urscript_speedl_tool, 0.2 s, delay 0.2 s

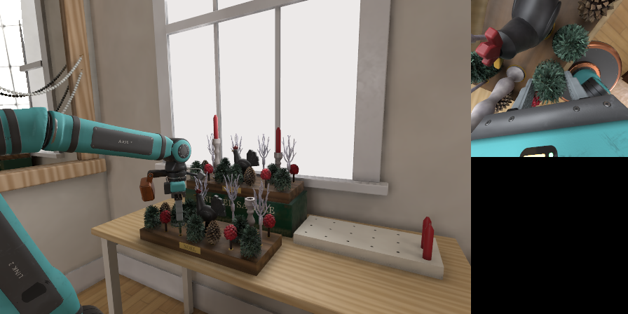R -205 323 860, 0 100 0, 26 0 -97, 58. Camera 445, 0 15 99, 100 2 0

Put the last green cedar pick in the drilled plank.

speedl(in_tool([-0.002, 0.002, 0.007, 0.00, 0.00, 0.00]), a=5)
rq_move(134)
